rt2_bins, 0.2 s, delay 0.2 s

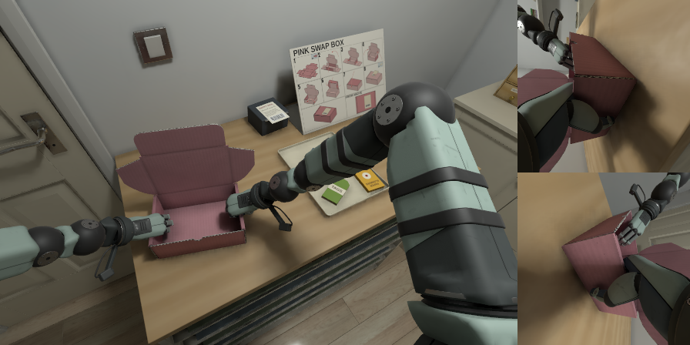R 513 -60 26, 38 3 -93, 6 100 5, 5, tips 13 26 104, 17 44 104, 4 44 105, -10 45 102. L 518 154 17, 48 -3 -88, -4 100 -5, 5, tips 8 -29 104, 17 -46 104, 4 -48 104, -11 -49 102. Base. Head -14 49. Camera 128 -20 636, 64 -16 -75, -25 -97 0

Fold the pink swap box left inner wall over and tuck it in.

0 127 128 134 128 128 128 255 128 128 128 128 128 128 128 128 128 128 128 128 129 128 135 128 128 128 254 128 128 128 128 128 128 128 128 128 128 128 128 128 128 128 128 128
